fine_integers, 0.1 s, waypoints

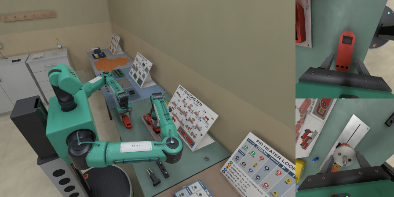R 556 -47 923, 0 0 -100, -72 -70 0, 71. L 383 178 851, 0 0 -100, -100 -2 0, 68. Base. Camera 183 -775 1713, 32 75 -58, 91 -42 -4
55625,-4729,92290,28930,-12187,19,7070,38271,17787,85081,22393,-21979,-21,6829,0,0,0

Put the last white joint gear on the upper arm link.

55641,-4703,91976,28928,-12179,10,6093,38261,17804,85079,22393,-21979,-16,6829,-1,2,4
